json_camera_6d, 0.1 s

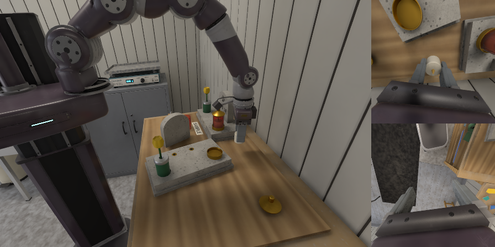R -362 62 173, 7 87 48, 87 -29 41, 94. L 204 45 647, 8 87 48, 15 -49 86, 35. Base. Camera 460, -7 -87 -48
{"right": {"position": [-0.362, 0.062, 0.173], "rotation": [-0.496, -0.389, 0.776, 0.866, -0.291, 0.408], "gripper": 0.094}, "left": {"position": [0.204, 0.045, 0.647], "rotation": [-0.986, -0.002, 0.167, 0.147, -0.486, 0.861], "gripper": 0.035}, "base": [0.000, 0.000, 0.000]}

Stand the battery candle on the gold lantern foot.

{"right": {"position": [-0.362, 0.062, 0.173], "rotation": [-0.496, -0.388, 0.777, 0.865, -0.293, 0.407], "gripper": 0.094}, "left": {"position": [0.157, 0.045, 0.619], "rotation": [-0.991, 0.006, 0.133, 0.113, -0.484, 0.868], "gripper": 0.030}, "base": [0.000, 0.000, 0.000]}
